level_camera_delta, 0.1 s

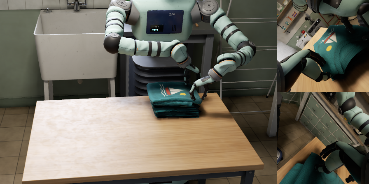R 269 851 1749, -6 100 0, 99 6 12, 29, tips 13 19 105, 18 61 105, 4 61 105. L 288 853 1611, -6 100 -1, 99 6 12, 29, tips 13 -18 104, 18 -60 105, 4 -60 105. Base. Camera 941, 1 46 89, 100 -2 0

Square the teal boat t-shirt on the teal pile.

R501509499500500500501t500500500i500500500m500501500 L500509501500500501501t500500500i500501500m500500500 B500500500
